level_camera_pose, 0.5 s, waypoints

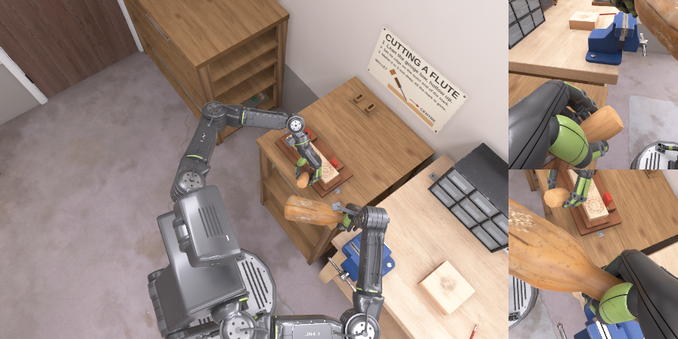R 265 1211 341, -28 91 -31, 23 38 90, 0, tips 15 46 121, 22 51 126, 5 43 122, -13 47 122, -27 46 108. L 162 1302 555, -26 82 -52, -90 -1 44, 32, tips 14 -22 124, 21 -69 125, 4 -68 125, -12 -64 122, -27 -66 109. Base. Camera 2278, -2 91 42, 100 2 0
R566803335472591469523538590000t500500500i500500500m500500500r500500500l500500500 L541826389474582448410499544032t500500500i500500500m500500500r500500500l500500500 B500500500

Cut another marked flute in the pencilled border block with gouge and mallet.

R566802336470590468523539589000t508539473i495467480m501493495l501500500 L541826390474581448410499544017t505462486i499520494m501509497r501505498 B500501500
